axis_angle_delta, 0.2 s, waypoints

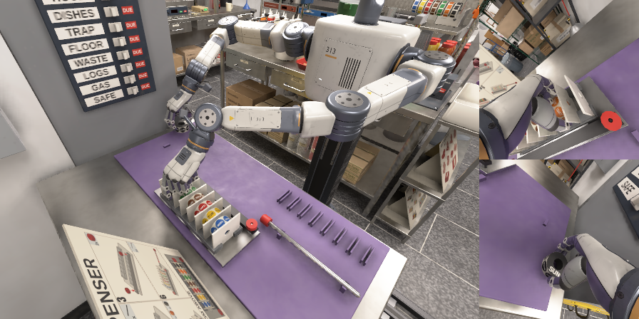R 503 -436 36, 0 0 -100, 100 -9 0, 53, tips 15 11 124, 24 79 125, 6 78 125, -10 40 65, -21 39 59. L 718 -99 70, -1 0 -100, -100 1 1, 46, tips 15 -5 125, 15 -89 125, 6 -43 74, -10 -40 65, -22 -40 59. Base. Camera 930 323 568, -55 -53 -65, -71 70 4

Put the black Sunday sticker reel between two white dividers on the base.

right position: 0.0 0.0 0.2; gripper: 3.7; thumb: 0.1 1.4 -0.1; index: -0.1 -0.5 -0.1; middle: 0.0 -0.7 -0.1; ring: 0.0 0.0 -0.2; little: 0.1 0.1 -0.3
left position: 0.0 0.0 0.1; gripper: 4.7; thumb: 0.0 0.1 0.0; index: 0.0 -0.1 0.0; middle: 0.0 0.0 0.0; ring: 0.0 0.0 0.0; little: 0.0 0.0 0.0
base: 0.0 0.0 0.0
